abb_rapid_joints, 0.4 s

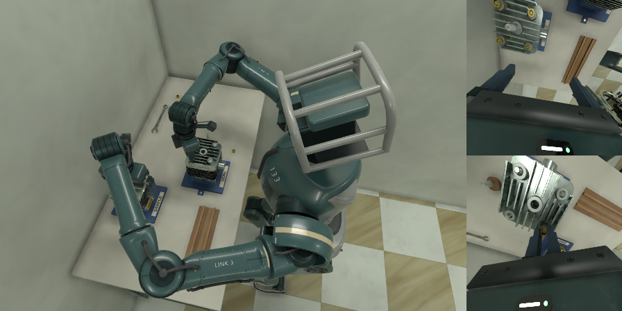R joints 103 27 -91 105 -78 92 -139, 410 -65 196, 0 0 -100, -60 80 0, 12. L joints 106 28 -85 80 -78 104 -37, 510 132 277, 1 0 -100, -100 1 -1, 110. Torso joints 354. Base. Camera 164 432 1016, 10 -53 -84, -98 -20 1
T_ROB_R: MoveAbsJ [102.8,27.5,-91.0,105.3,-77.9,91.6,-139.0], vmax, fine, tool0;
T_ROB_R: g_MoveTo 12.3;
T_ROB_L: MoveAbsJ [105.7,27.7,-85.2,79.5,-78.4,104.0,-36.8], vmax, fine, tool0;
T_ROB_L: g_MoveTo 110.0;
Set_torso [353.7];
Set_base [0.0,0.0,0.0];

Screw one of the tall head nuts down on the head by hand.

T_ROB_R: MoveAbsJ [105.8,27.3,-94.6,105.3,-76.0,89.0,-86.9], vmax, fine, tool0;
T_ROB_R: g_MoveTo 8.5;
T_ROB_L: MoveAbsJ [105.7,27.7,-85.2,79.6,-78.4,103.9,-36.8], vmax, fine, tool0;
Set_base [-0.1,-0.1,0.0];
